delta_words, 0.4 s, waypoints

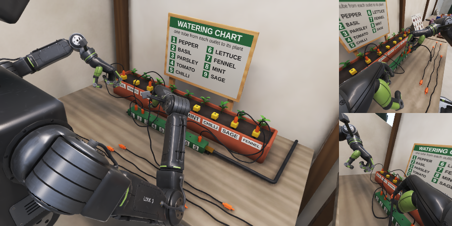R -37 482 786, -43 79 44, 6 -46 89, 1, tips 15 36 124, 16 58 124, 7 45 63, -10 42 56, -22 42 51. L -224 473 859, 12 84 -53, -95 -6 -32, 27, tips 16 -18 107, 17 -76 108, 6 -43 75, -10 -40 66, -21 -39 59. Base. Camera 664, 4 56 83, 100 -8 0

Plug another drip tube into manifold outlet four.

R right 30 down 22 away 45 tipnear 17 cw 5t502518494i503483494m500500500r500500500l501499501 L left 18 down 2 away 9 tipaway 1 ccw 1 tipleft 1 open 1t501500500i500500500m500500500r500500499l501500499 B500500500
